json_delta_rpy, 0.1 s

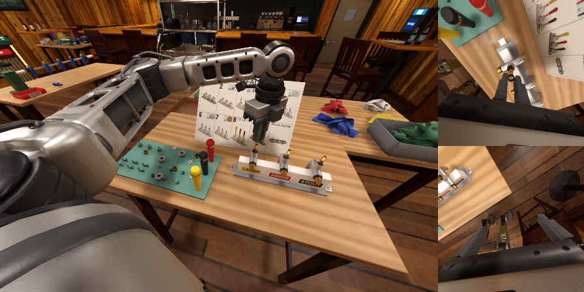R 377 -281 311, 0 0 -100, 0 -100 0, 110. L 471 146 177, 0 0 -100, 93 -37 0, 14. Base. Head 34 42. Camera 109 47 457, 61 42 -67, 57 -82 0

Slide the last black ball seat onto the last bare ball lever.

{"left": {"position": {"x": 0.4, "y": 0.2, "z": -6.0}, "grip": 0.00}}
